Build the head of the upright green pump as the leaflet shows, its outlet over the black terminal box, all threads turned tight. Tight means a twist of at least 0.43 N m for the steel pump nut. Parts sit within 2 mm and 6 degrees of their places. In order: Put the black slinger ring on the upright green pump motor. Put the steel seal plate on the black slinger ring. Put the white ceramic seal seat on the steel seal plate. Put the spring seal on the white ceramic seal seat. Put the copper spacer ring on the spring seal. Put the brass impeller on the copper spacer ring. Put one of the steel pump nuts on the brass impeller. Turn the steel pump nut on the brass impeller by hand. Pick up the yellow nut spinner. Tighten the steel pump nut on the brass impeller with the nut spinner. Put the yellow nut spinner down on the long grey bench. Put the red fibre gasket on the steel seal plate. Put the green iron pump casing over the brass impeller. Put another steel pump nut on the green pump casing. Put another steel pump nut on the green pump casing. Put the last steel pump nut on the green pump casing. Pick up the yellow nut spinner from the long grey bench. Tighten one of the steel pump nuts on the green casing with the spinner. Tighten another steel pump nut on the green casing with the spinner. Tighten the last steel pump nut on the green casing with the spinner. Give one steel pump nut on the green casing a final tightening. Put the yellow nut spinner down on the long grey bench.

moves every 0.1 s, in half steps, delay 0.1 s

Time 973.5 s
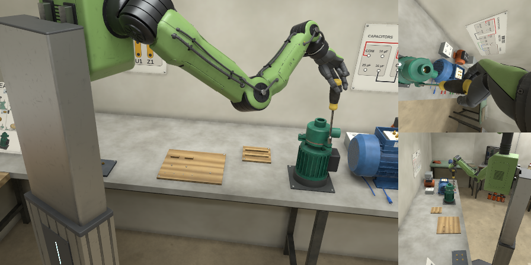C527 R612598515542579455564509577029t515525625i524568626m506569626r490540566e533587469

R502498501507514509500t500505500i500494500m500494500
R504498500513526516500t500505500i500494500m500494500
R507498498522542521500t501500500i500499500m500494500
R510496497533562526500i500500499m500494500
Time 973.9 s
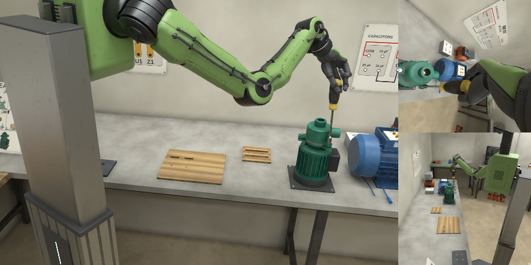C527 R612598515529585456573510567019t514529625i524564627m506562626r490540566e534584472

R510496495539576526500m500494500
R510496491543584521500t500500499i500499499m500494499
R506498490544590515500m500494500
R502498488543592506500t500505499i500498500m500499499
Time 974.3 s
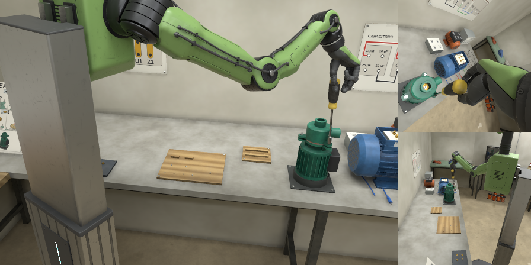C527 R613598515493597477597512522016t515528624i524563625m506554625r490540566e539576477

R500498489542590497500t501513498i499495499m500497498r500500498
R498500489543590489500t500505500i500495500m500498500r500500501
R495500490546588481500t500502501i500496500r500500501
R491502490550580470500t499501501i500497500
